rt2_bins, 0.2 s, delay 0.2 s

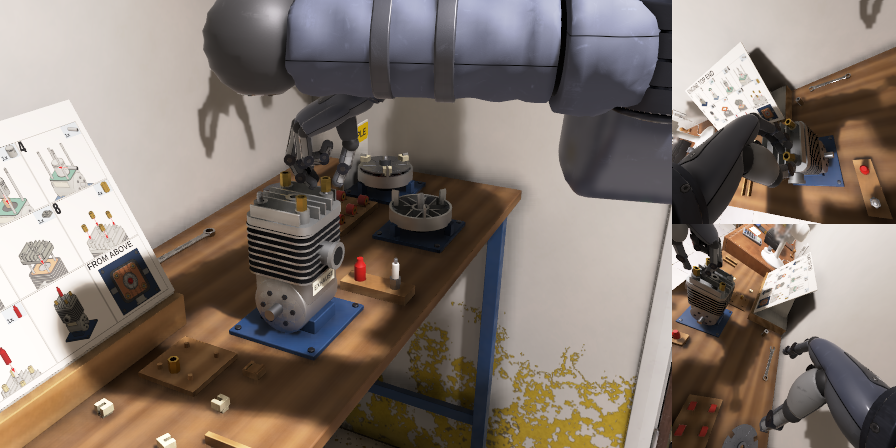R 601 -327 1093, 0 0 -100, 48 88 0, 96, tips 15 -12 123, 24 104 125, 7 106 125, -10 40 66, -21 39 59. L 430 -50 1020, 0 -1 -100, -99 -16 0, 18, tips 14 -30 124, 24 -63 125, 7 -64 125, -10 -41 66, -22 -39 60. Base. Camera 175 841 1380, 24 -88 -42, -97 -25 -1

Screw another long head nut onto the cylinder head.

0 128 128 128 128 128 128 0 128 128 128 128 128 128 128 128 128 128 128 128 128 128 128 128 128 128 129 128 192 205 128 128 128 128 128 128 128 128 128 128 128 128 128 128 128 128 128 128
